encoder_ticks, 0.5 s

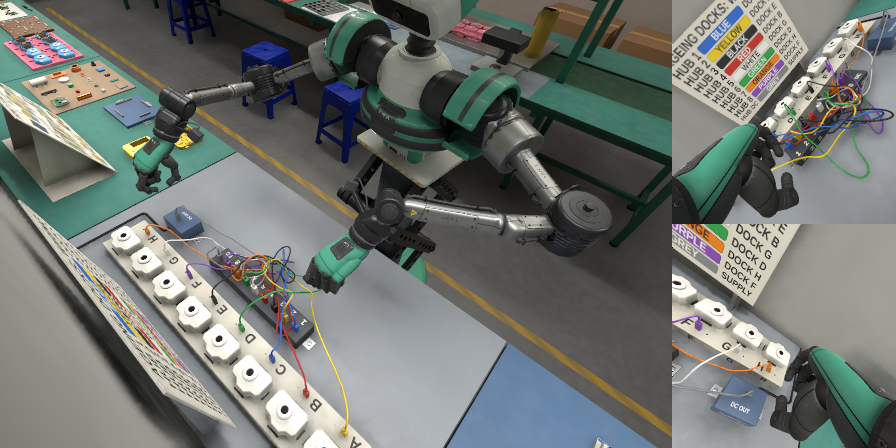R joints 60 39 -41 83 45 -74 22, 638 -250 144, -1 0 -100, 100 8 -1, 11, tips 17 28 106, 18 66 107, 7 44 74, -10 40 66, -21 39 60. L joints 73 73 -72 124 57 -63 44, 480 226 144, 1 1 -100, -98 20 -1, 14, tips 18 -26 106, 17 -67 108, 6 -43 74, -10 -40 66, -21 -39 59. Torso joints 272. Base. Camera 770 534 796, -46 -48 -74, -76 64 6
2727,2497,1583,2994,2562,1203,2297,11,17,28,106,18,66,107,7,44,74,-10,40,66,-21,39,60,2879,2877,1229,3457,2697,1337,2553,14,18,-26,106,17,-67,108,6,-43,74,-10,-40,66,-21,-39,59,272,0,0,2048

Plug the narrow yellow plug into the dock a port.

2727,2496,1583,2997,2560,1201,2300,12,17,29,106,17,66,107,7,44,74,-10,40,66,-21,39,59,2878,2881,1229,3458,2699,1340,2552,14,18,-27,106,17,-67,108,6,-44,74,-10,-40,66,-21,-39,60,272,49,-115,2188
